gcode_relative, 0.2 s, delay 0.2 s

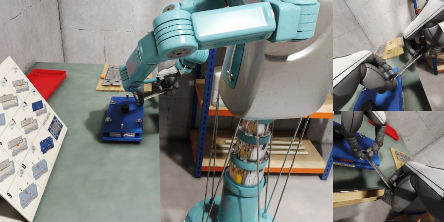R 333 -94 68, 0 0 -100, 76 -65 0, 0, tips 17 40 106, 20 50 107, 7 45 63. L 431 -37 79, -23 -28 -93, -35 92 -19, 14, tips 15 -34 124, 24 -62 125, 6 -63 125. Base. Camera 399 1045 635, -5 -87 -49, -100 3 5

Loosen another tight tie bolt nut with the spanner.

T1 G91 G1 X-1.2 Y-6.1 Z-0.7 A0.0 B0.0 C1.5 S0.1
T2 G91 G1 X-3.1 Y-2.6 Z-0.5 A-0.1 B0.1 C2.0 S11.6
T2 M100 (thumb) 0.1 1.2 0.3
